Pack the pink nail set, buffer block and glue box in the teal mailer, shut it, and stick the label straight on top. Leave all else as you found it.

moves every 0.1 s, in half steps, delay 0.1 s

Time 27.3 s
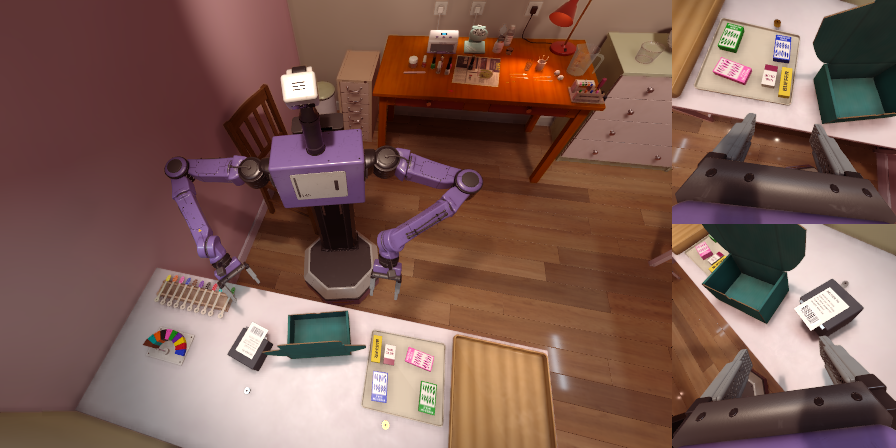C558 R388767344544574449424500435094e328706445 L514771335487579440402499519076e591719413

L499538428505454503500
L517530436505452503500
L531524441505452503500
L538524445507452502500
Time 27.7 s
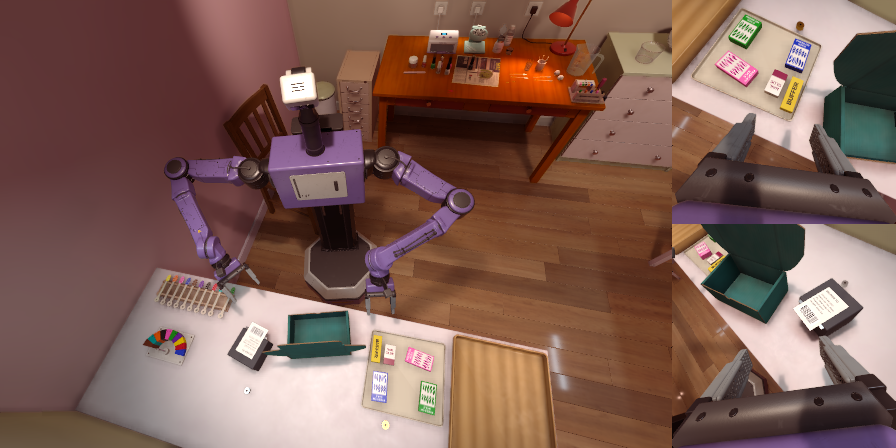C558 R388767343544574449424500435094e328706445 L512778322502581441400497494076e582724399

L542522446507452502500
L545520448505452503500e467512467
L547518449505452503500e468514471
L550518451505454503500
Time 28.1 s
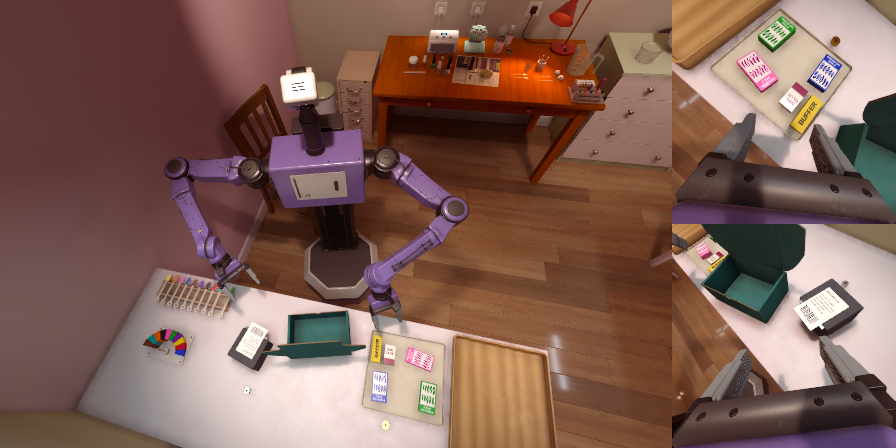C558 R388767343544574449424500435094e328706445 L519782313516583447406496466076e576725392

L550518451505454503500
L550518453507454502500
L550516451507454502500
L548516453505454503500
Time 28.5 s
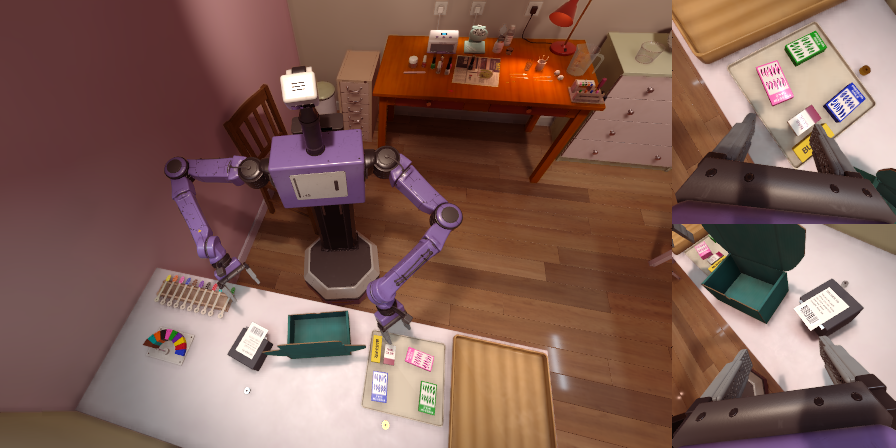C558 R388767343544574449424500435094e328706445 L527786304528585456419496441076e570727387

L548516453504452501500
L548516453504452501500
L546516453505454503500
L545516456505456503500
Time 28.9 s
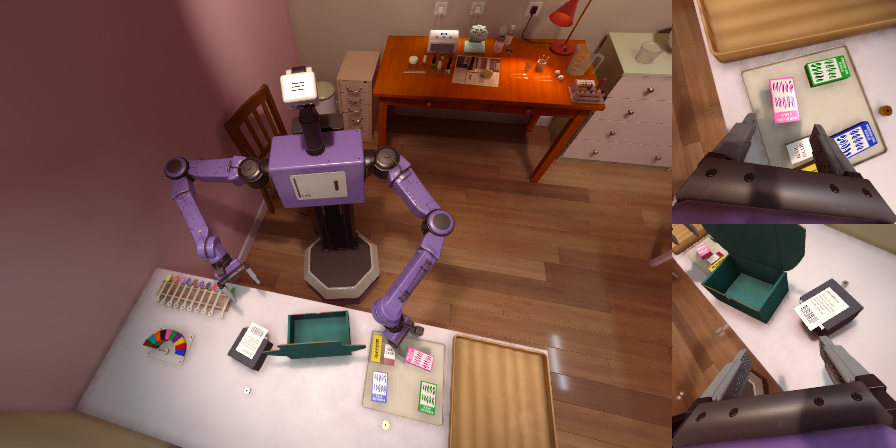C558 R388767343544574449424500435094e328706445 L536789296537587469438498421076e562728381

L538514462505464503500
L528510472502472501500
L517506484502484500500
L508502492500492500500
